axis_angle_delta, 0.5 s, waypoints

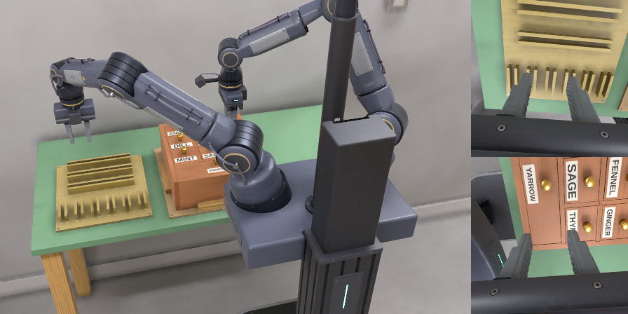R 298 168 259, 1 0 -100, 100 -1 1, 40. L 407 606 205, 0 0 -100, -1 -100 0, 40. Base. Camera -1039 509 1147, 78 -21 -59, -26 -97 0

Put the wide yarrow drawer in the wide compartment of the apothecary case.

right position: 0.0 -1.5 2.0; rotation: -0.48 0.88 0.02 0.6
left position: 0.0 0.0 0.0; rotation: 0.70 -0.72 -0.05 0.1
base: 0.0 0.0 0.0
